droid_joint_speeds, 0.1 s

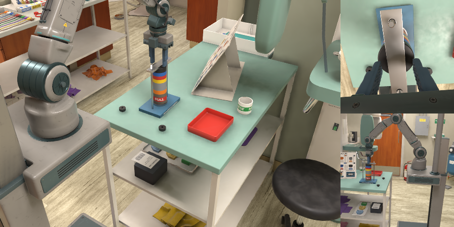R joints -7 32 -16 103 12 46 -16, 563 -45 216, 0 0 -100, 2 -100 0, 48. Torso joints 604. Base. Camera -455 -750 820, 69 44 -57, 54 -84 0

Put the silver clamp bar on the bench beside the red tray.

[0.01, 0.03, 0.01, 0.01, 0.01, -0.04, -0.01, 0.57, 0.000, 0.000, 0.000, 0.00]
